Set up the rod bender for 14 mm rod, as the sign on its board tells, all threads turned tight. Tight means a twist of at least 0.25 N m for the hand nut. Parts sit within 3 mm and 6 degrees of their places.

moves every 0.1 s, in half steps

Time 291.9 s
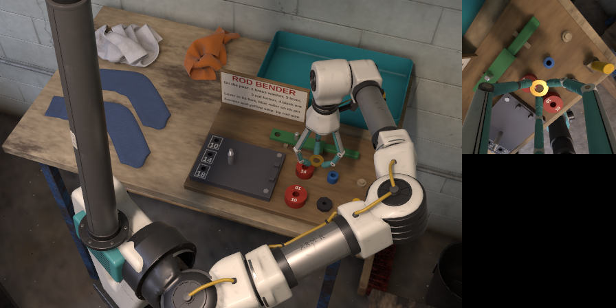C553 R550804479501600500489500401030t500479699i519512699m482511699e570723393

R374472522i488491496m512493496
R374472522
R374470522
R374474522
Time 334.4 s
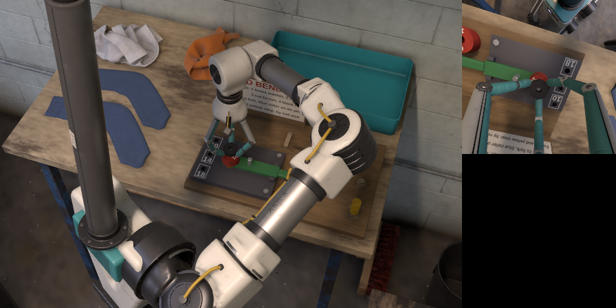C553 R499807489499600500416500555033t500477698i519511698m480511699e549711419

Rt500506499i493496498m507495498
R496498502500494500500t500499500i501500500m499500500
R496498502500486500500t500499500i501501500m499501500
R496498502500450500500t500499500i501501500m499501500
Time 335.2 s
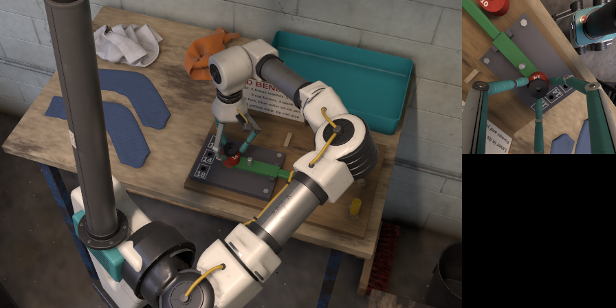C553 R498806489499600499400499490048t500469699i525515699m474515699e551716419

R497498499502366499500m498501500
R497498499502366499500i501501500
R497498499500366500500i501501501e507520501
R498498501500366500500
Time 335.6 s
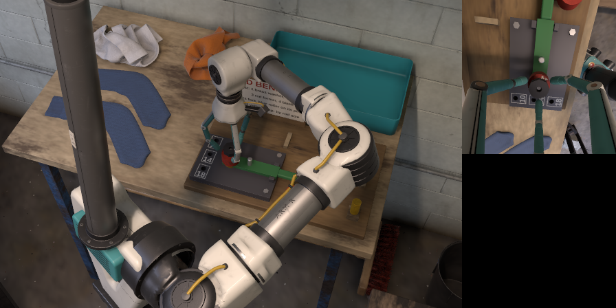C553 R498806489499600500440500420051t500468699i528516699m472516699e553721420

R498498501500366500500
R498498501500368500500
R496498500500368500500
R497500499500366500500
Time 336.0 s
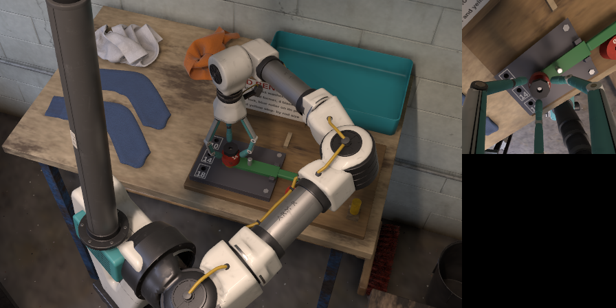C553 R499806489499600499517499401052t500468699i528516700m472516699e554725420

R496500500500366500500
R498498501502366499500
R497498499500366500500
R497498499500366500500e505514497
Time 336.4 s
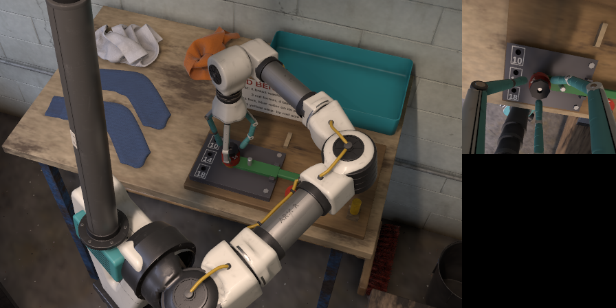C553 R499806489500600500584500446052t500468699i528516700m472516699e555729420

R497498499500368500500
R496498502500368500500
R496498500500366500500
R498498501500366500500
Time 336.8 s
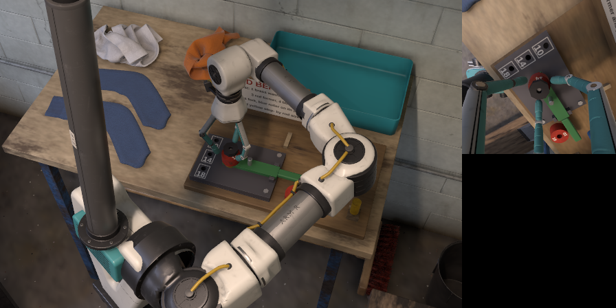C553 R499806489500600500597500525052t500468699i528516700m472516699e555731421

R497498499500366500500
R497498499500366500500
R497500499500366500500
R498498501500368500500e502508499
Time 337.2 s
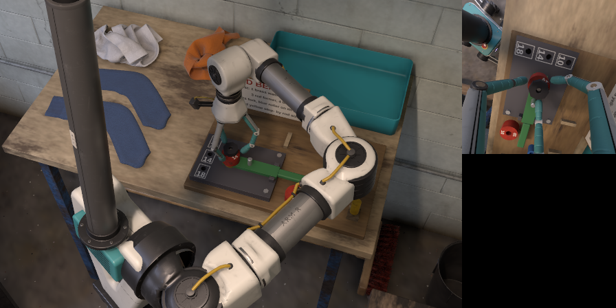C553 R499806489500600500547500588052t500468699i528516700m472516699e556734421

R498498501500374500500
R496498502500412500500
R496500500
hold
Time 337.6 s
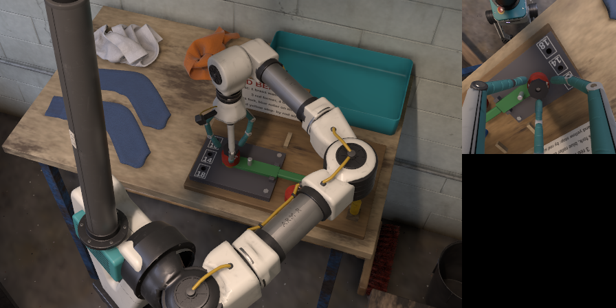C553 R499806489500600500491500600052t500468699i528516700m472516699e556735421

hold
hold
R497498499t500502501i497498500m502499501
R497498499500504500500t500507501i493496500m507496501
R497498499500508500500t500512500i490494500m510494500
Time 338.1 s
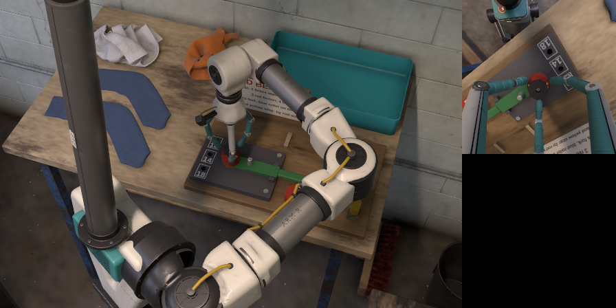C553 R498807489500600500491500600045t500471700i525514700m475514700e556735421

R497498499500510500500t500507498i492495498m508496498
R497498499500512500500t500513496i483490494m518490494
R498498501500518500500t500517494i479488492m523486491
R497496499500534500500m522486492
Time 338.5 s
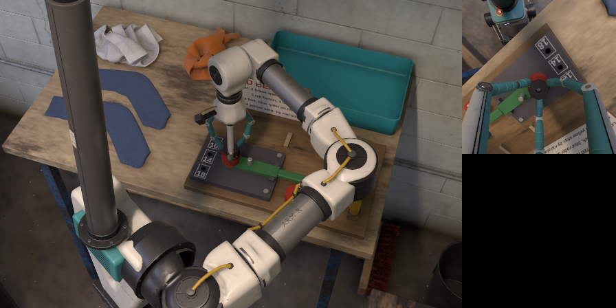C553 R499807489500600500499500600033t500477699i520511699m480513699e556735421

R497496499499554498500m520486492
R497496499499586498500i479490492
R497496499500612500500t500515496m520485492
R497496499500628500500
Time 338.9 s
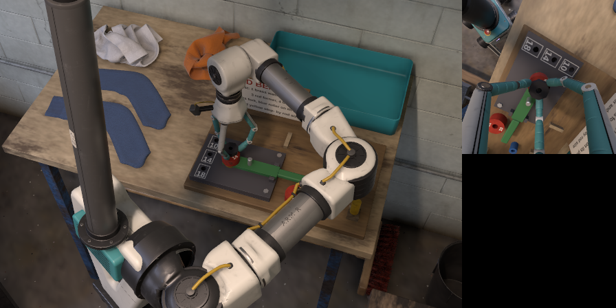C553 R499807489500600500544500590033t500477698i519511699m480513699e556734421

R497496499500634500500e499484498
R497496499500636500500t500516495i477489492m521484491
R497496499500636500500t500518494i474487490m524482489
R497496499500636500500t500516495i477489491m522484491
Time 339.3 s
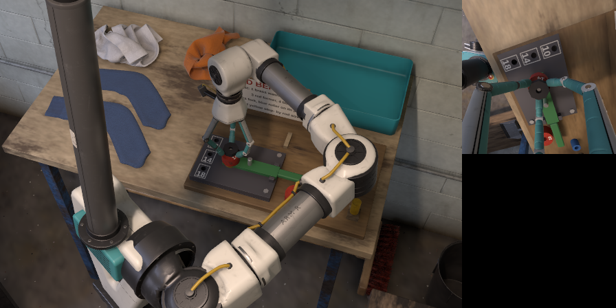C553 R499807489500600500596500528033t500477698i519511699m480512699e555731420

R497496499500636500500t500518494i474487490m524482490
R496496497499636498500t500521493i471486488m527481488
R495496498500636500500t500522493i469485487m529480487
R495496498500636500500m528480487e496482500
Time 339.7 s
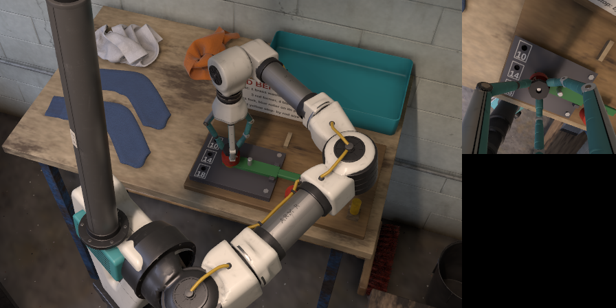C553 R499807489500600500585500448033t500478698i519511699m480512699e555729420

R495494498500636500500
R495494498500636500500
R495494498500636500500
R495494498500636500500e495478498
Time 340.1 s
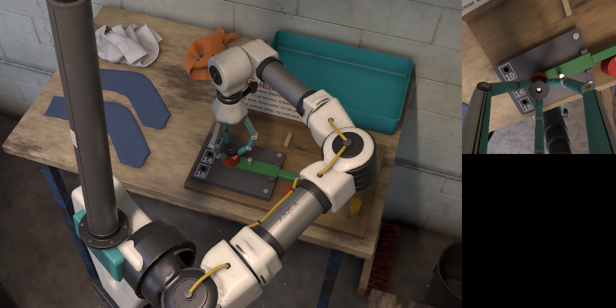C553 R499807489500600500518500402033t500477698i519511699m480512699e554725420

R496494500500636500500
R494494501500634500500
R494494501500636500500
R494494501500636500500e492472497
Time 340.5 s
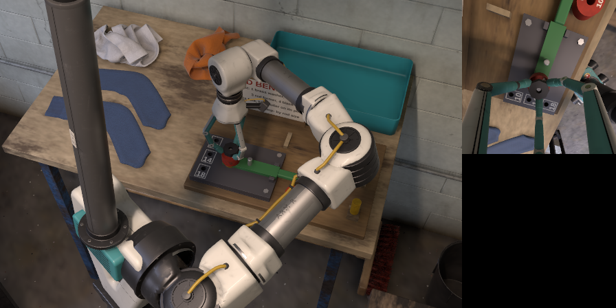C553 R499807489500600500440500420033t500477698i519511699m480512699e553721420

R496494500500636500500
R494494501500636500500
R496494500500636500500
R496494502500636500500
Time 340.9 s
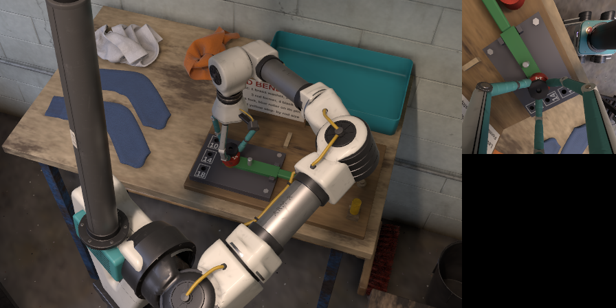C553 R499807488500600499400500492033t500477698i519511699m480512699e551716419

R496494502500628500500
R496494502500590500500t500515496i478491492m520484492
Ri477490491m521484491
Rt500519495i474488490m524482490
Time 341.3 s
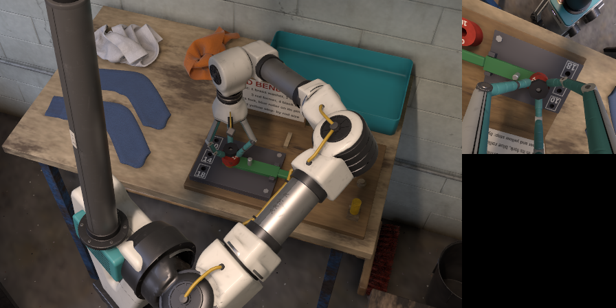C553 R499807488499600499413500549033t500477699i519511699m479511699e550713419

Rt500515495i479491492m520486492
hold
Rt500513496i483492494m516488494
Rt500504499i494497498m506496498
R498496501500496500500t500499500i500501500m499500500
Rt500499500i501501500m499501500
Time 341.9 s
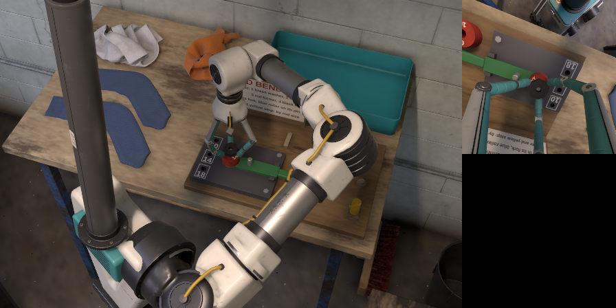C553 R499807489499600500413499549037t500475699i520512699m478511699e550713419

R497498499499488498500t500499500i501501500m498501500
R497500499499452498500t500498500i501501500m498501500
R496500500500412500500t500495500i505503500m496503500
R497500499500386500500t500494500i506503500m496503500
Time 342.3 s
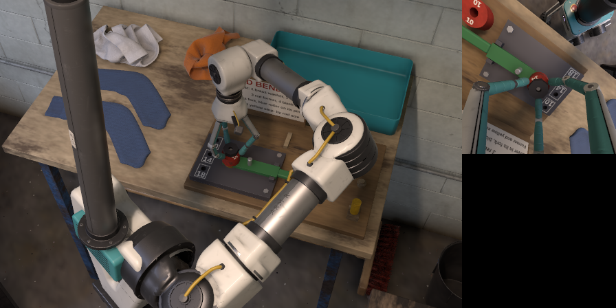C553 R498807489499600499401500516045t500470699i524515699m474514699e551715419

R497498499500378500500i505502500m497503500
R497498499500374500500e509522500
R497498499500374500500m499501500
R498498501500374500500
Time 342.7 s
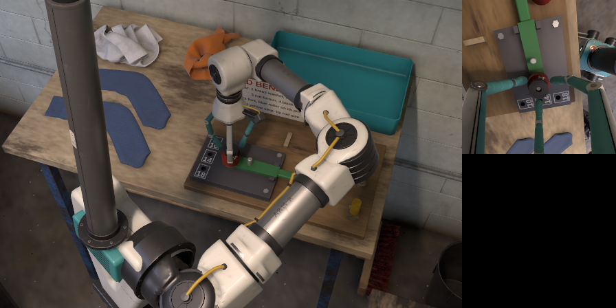C553 R499807489500600499418499443051t500468699i527516699m472516699e552719420

R497498499500374500500
R498498501500374500500
R497498499500372500500
R497500499501372502500
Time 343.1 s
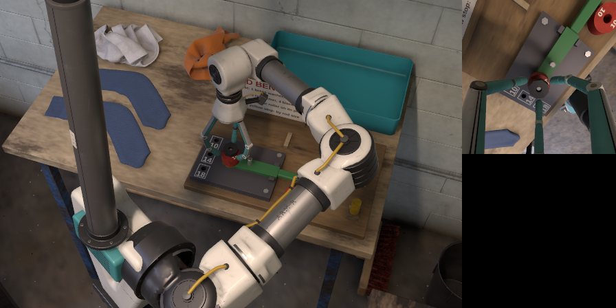C553 R499807489500600499482499402052t500468699i528516699m472516699e554723420

R497498499501374502500
R496498500500374500500
R496498502502374499500e503514501
R496500500500374500500
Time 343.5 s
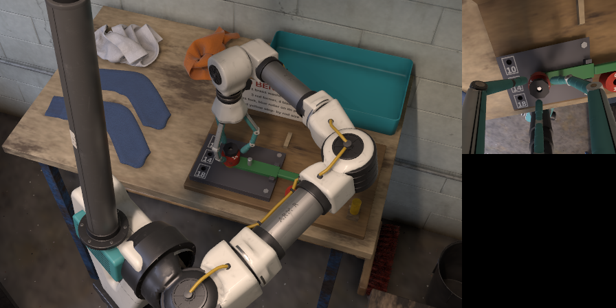C553 R499807489500600500556500417052t500468699i528516699m472516699e555727420

R497498499500374500500
R498498501500374500500
R498498501500372500500
R497498499500372500500
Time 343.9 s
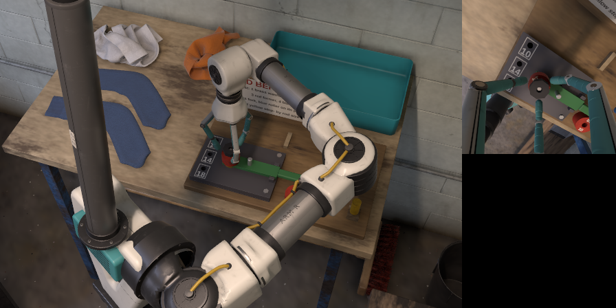C553 R499807489500600499598500481052t500468699i528516699m472516699e555730420

R497498499500374500500
R497498499500374500500
R496498500500374500500e504510498
R496498502500374500500
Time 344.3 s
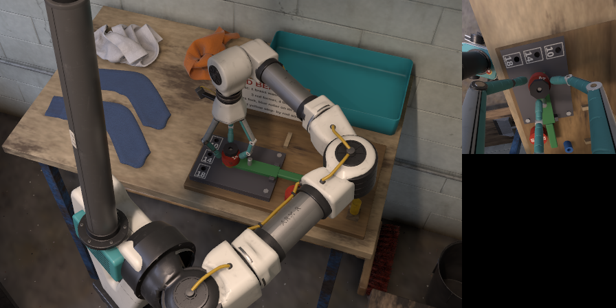C553 R499807488500600500583500556052t500468699i528516699m472516699e555732420

R498498501500374500500
R498500501500374500500
R497500499500372500500
R497498499500372500500
